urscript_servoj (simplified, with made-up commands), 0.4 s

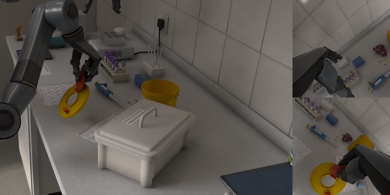R joints 24 28 -20 131 29 -116 38, 483 -160 153, -21 -3 -98, 97 9 -21, 0, tips 16 39 123, 24 52 125, 6 53 124, -14 42 57. L joints 68 45 -41 106 51 -99 59, 625 90 302, 0 0 -100, -100 0 0, 96, tips 17 13 122, 29 -106 123, 6 -107 125, -18 -107 121. Torso joints 586. Camera 170 -1308 652, 39 82 -42, 92 -39 8
right: servoj([0.4230, 0.4938, -0.3418, 2.2917, 0.5059, -2.0239, 0.6692])
right: rq_move(255)
right: set_thumb([0.016, 0.039, 0.123])
right: set_index([0.024, 0.052, 0.125])
right: set_middle([0.006, 0.053, 0.124])
right: set_ring([-0.014, 0.042, 0.057])
left: servoj([1.1888, 0.7896, -0.7163, 1.8564, 0.8982, -1.7193, 1.0361])
left: rq_move(0)
left: set_thumb([0.017, 0.013, 0.122])
left: set_index([0.029, -0.106, 0.123])
left: set_middle([0.006, -0.107, 0.125])
left: set_ring([-0.018, -0.107, 0.121])
set_torso([0.586])

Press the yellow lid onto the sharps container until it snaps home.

right: servoj([0.5865, 0.6309, -0.3696, 2.2021, 0.6429, -2.0232, 0.9019])
right: set_thumb([0.019, 0.057, 0.116])
right: set_index([0.023, 0.041, 0.120])
right: set_middle([0.006, 0.045, 0.120])
right: set_ring([-0.013, 0.042, 0.057])
left: servoj([1.1903, 0.7899, -0.7149, 1.8559, 0.8997, -1.7206, 1.0354])
set_torso([0.585])
